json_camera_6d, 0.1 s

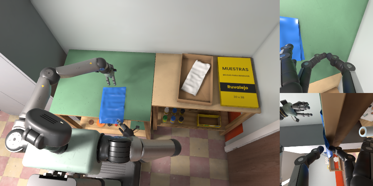R -153 218 1404, -63 -68 37, 7 42 90, 12, tips 0 -16 145, 23 99 132, 0 14 147, -23 102 129. L -208 -157 1438, 8 2 100, 1 -100 1, 0, tips 0 9 144, 23 -90 138, 0 -6 146, -23 -90 138. Base. Camera 2150, -6 -43 -90
{"right": {"position": [-0.153, 0.218, 1.404], "rotation": [0.771, -0.597, 0.220, 0.069, 0.422, 0.904], "gripper": 0.012, "thumb": [0.000, -0.016, 0.145], "index": [0.023, 0.099, 0.132], "middle": [0.000, 0.014, 0.147], "ring": [-0.023, 0.102, 0.129]}, "left": {"position": [-0.208, -0.157, 1.438], "rotation": [-0.997, -0.014, 0.077, 0.015, -1.000, 0.015], "gripper": 0.000, "thumb": [0.000, 0.009, 0.144], "index": [0.023, -0.090, 0.138], "middle": [0.000, -0.006, 0.146], "ring": [-0.023, -0.090, 0.138]}, "base": [0.000, 0.000, 0.000]}

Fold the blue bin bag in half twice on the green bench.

{"right": {"position": [-0.145, 0.222, 1.401], "rotation": [0.771, -0.597, 0.220, 0.069, 0.422, 0.904], "gripper": 0.013, "thumb": [0.000, -0.015, 0.144], "index": [0.023, 0.103, 0.129], "middle": [0.000, 0.014, 0.146], "ring": [-0.023, 0.103, 0.129]}, "left": {"position": [-0.208, -0.157, 1.438], "rotation": [-0.997, -0.014, 0.077, 0.015, -1.000, 0.015], "gripper": 0.000, "thumb": [0.000, 0.006, 0.143], "index": [0.023, -0.089, 0.139], "middle": [0.000, -0.002, 0.145], "ring": [-0.023, -0.090, 0.139]}, "base": [0.000, 0.000, 0.000]}
